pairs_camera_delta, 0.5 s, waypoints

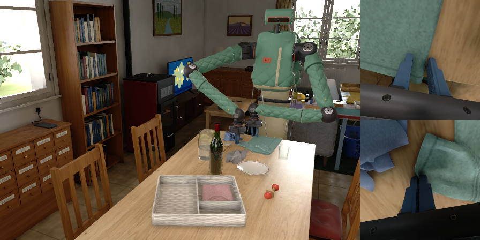R 412 161 2162, 0 96 29, 86 15 -49, 2. L 574 118 2301, 10 96 25, -85 -5 52, 24. Base. Camera 811, 0 -95 -30

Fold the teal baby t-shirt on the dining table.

R: position x=+0 y=+0 z=+0 grip=-2 | L: position x=+4 y=+2 z=-2 rotation rx=+0.0 ry=+0.0 rz=-0.1 grip=-7
